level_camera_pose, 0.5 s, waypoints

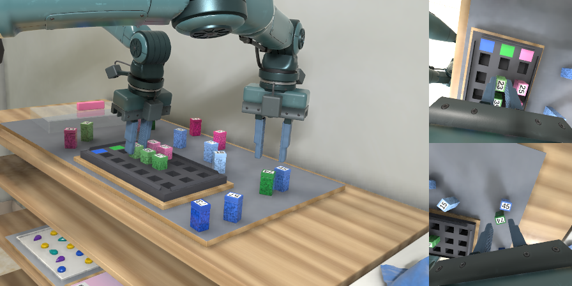R 120 266 840, 0 100 0, 95 0 -32, 34. L -142 301 943, -14 98 15, 72 0 69, 20. Base. Camera 358, 2 29 96, 100 -6 0
R530567460500600500595500468034 L464575486486598515572500569020 B500500500

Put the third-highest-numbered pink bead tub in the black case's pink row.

L464575486486598515572500569033
